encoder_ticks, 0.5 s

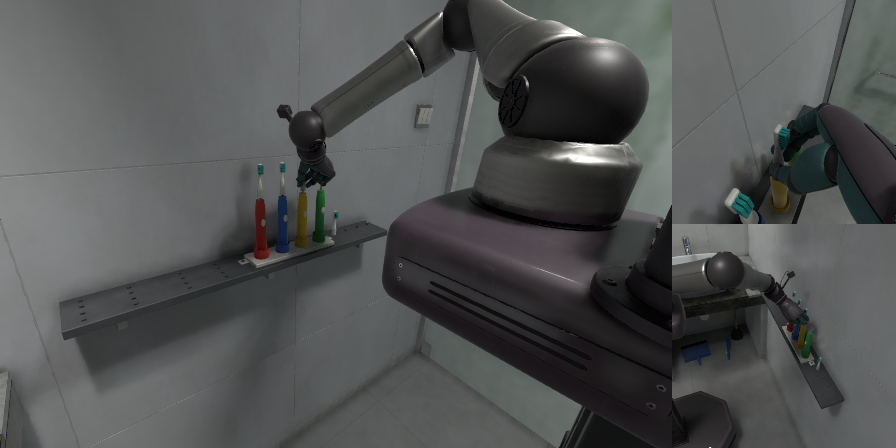R joints 44 67 56 103 53 -71 -10, 637 -131 201, 60 1 -80, 9 -99 5, 8, tips 15 35 125, 24 58 126, 6 57 125, -11 43 56, -22 42 51. Torso joints 927. Base. Camera -24 394 415, 66 -66 -37, -69 -72 6
2548,2808,2683,3219,2647,1237,1939,8,15,35,125,24,58,126,6,57,125,-11,43,56,-22,42,51,927,0,0,2048

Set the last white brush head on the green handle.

2588,2786,2691,3286,2634,1229,1963,26,15,26,125,24,68,126,6,67,125,-10,41,62,-21,40,55,928,0,0,2048
